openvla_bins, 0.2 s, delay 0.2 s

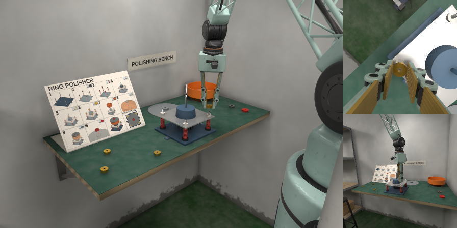R 183 -52 1326, -1 92 39, -99 -7 14, 27. Base. Camera 625, 1 -92 -39

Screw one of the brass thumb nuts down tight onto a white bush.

128 133 130 128 128 128 23 128 128 128
